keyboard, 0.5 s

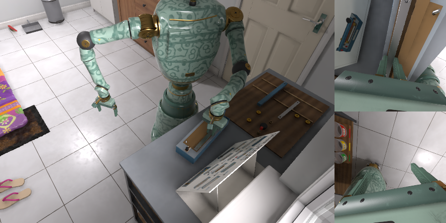R -354 1116 1016, 0 100 0, -94 0 34, 110. L 254 921 717, 0 100 0, -76 0 64, 17. Base. Camera 1798, 2 73 68, 100 -3 0

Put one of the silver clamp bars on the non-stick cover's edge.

L> d1 f7 x17
